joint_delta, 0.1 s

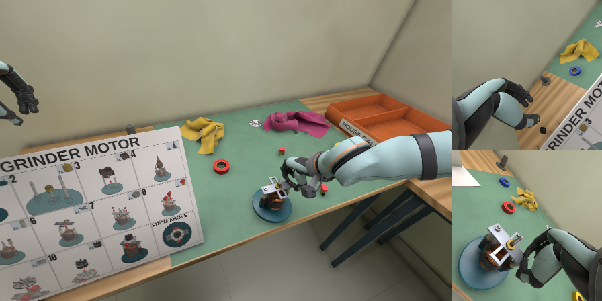R joints 110 84 -113 131 63 -50 88, 468 -219 91, 0 0 -100, 96 28 0, 1, tips 13 27 90, 16 43 91, 6 38 52. L joints 126 96 -88 116 118 -93 82, 483 306 328, 0 0 -100, -99 -12 0, 23, tips 13 -22 104, 20 -57 105, 5 -57 106. Torso joints 201. Base. Camera 173 -9 507, 72 -8 -69, -10 -100 2

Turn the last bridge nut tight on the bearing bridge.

R500491501485506505492499t504511495i501495497m500500500 L499499500498499501499499i500500500m500500500 B500500500
